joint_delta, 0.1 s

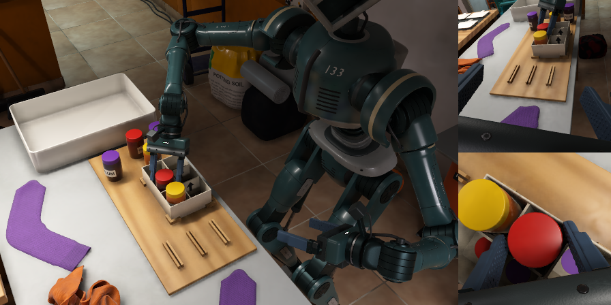R joints 81 50 -97 107 -108 50 16, 505 -147 85, 34 34 -87, 71 -70 0, 64. L joints 1 42 27 110 -67 89 -80, 392 295 236, 32 -90 -29, -90 -18 -41, 110. Torso joints 394. Base. Camera 852 754 993, -40 -64 -65, -85 53 0

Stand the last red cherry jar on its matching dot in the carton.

R513504508510507518513504 L500500501500500500500500 B500500500
